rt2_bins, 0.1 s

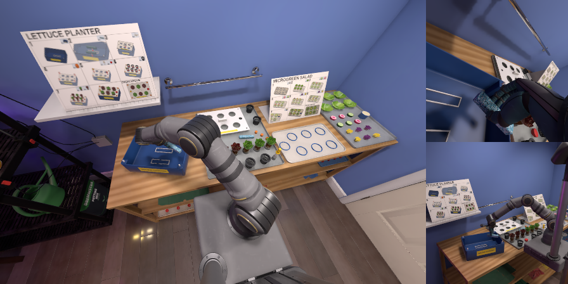R 481 263 885, -3 2 -100, 68 -74 -4, 15, tips 13 26 104, 20 53 105, 5 54 105. Base. Head -13 55. Camera 10 143 1522, 56 -13 -82, -23 -97 0

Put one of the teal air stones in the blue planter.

0 127 140 128 128 128 143 253 128 128 128 128 128 128 128 128 128 128 128 128 128 128
